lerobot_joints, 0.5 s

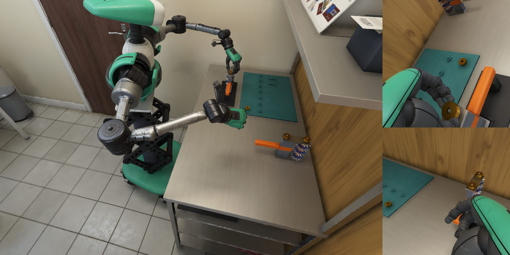R joints 139 101 -125 114 -75 54 -155, 458 -336 230, 2 58 -82, 100 -4 0, 39, tips 15 10 125, 16 84 126, 7 44 74, -10 40 66, -21 39 59. L joints 95 56 -89 96 99 -54 -15, 549 163 168, -1 -1 -100, -61 79 0, 21, tips 16 -28 124, 23 -64 125, 6 -64 125, -10 -43 56, -22 -42 51. Torso joints 263. Base. Camera 261 -956 815, 2 70 -71, 100 -4 -1
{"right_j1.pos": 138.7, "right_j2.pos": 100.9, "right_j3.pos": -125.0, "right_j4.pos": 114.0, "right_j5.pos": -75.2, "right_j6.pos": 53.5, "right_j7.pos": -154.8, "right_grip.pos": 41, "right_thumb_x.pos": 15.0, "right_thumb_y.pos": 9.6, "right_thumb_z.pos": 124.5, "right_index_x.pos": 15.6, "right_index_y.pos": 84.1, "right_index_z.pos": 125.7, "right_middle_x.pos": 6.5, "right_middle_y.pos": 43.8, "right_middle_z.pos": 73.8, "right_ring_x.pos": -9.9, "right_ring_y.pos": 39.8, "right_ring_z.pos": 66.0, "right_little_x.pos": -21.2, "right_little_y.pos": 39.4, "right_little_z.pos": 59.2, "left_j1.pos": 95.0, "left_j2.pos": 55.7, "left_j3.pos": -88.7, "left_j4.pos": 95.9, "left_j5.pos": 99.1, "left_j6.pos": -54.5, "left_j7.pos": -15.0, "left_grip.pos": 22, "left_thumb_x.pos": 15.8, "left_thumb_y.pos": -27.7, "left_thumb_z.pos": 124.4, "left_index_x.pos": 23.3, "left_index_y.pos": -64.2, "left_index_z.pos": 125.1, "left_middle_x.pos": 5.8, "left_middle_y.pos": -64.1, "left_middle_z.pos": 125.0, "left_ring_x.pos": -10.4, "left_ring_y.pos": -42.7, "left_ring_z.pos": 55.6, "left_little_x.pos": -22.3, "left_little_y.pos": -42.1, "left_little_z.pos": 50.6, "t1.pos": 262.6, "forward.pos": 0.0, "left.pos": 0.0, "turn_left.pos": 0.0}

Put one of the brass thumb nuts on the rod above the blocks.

{"right_j1.pos": 138.6, "right_j2.pos": 100.9, "right_j3.pos": -125.3, "right_j4.pos": 113.9, "right_j5.pos": -75.1, "right_j6.pos": 53.3, "right_j7.pos": -155.1, "right_grip.pos": 41, "right_thumb_x.pos": 15.0, "right_thumb_y.pos": 9.7, "right_thumb_z.pos": 124.6, "right_index_x.pos": 15.6, "right_index_y.pos": 84.3, "right_index_z.pos": 125.7, "right_middle_x.pos": 6.5, "right_middle_y.pos": 43.8, "right_middle_z.pos": 73.9, "right_ring_x.pos": -9.9, "right_ring_y.pos": 39.9, "right_ring_z.pos": 65.6, "right_little_x.pos": -21.0, "right_little_y.pos": 39.3, "right_little_z.pos": 59.2, "left_j1.pos": 91.4, "left_j2.pos": 34.8, "left_j3.pos": -81.6, "left_j4.pos": 59.7, "left_j5.pos": 121.5, "left_j6.pos": -91.2, "left_j7.pos": -87.0, "left_grip.pos": 7, "left_thumb_x.pos": 15.0, "left_thumb_y.pos": -39.8, "left_thumb_z.pos": 121.4, "left_index_x.pos": 23.3, "left_index_y.pos": -58.3, "left_index_z.pos": 124.2, "left_middle_x.pos": 5.8, "left_middle_y.pos": -58.1, "left_middle_z.pos": 123.1, "left_ring_x.pos": -10.6, "left_ring_y.pos": -42.8, "left_ring_z.pos": 55.5, "left_little_x.pos": -21.6, "left_little_y.pos": -41.7, "left_little_z.pos": 50.5, "t1.pos": 264.3, "forward.pos": 0.1, "left.pos": 0.0, "turn_left.pos": 0.0}
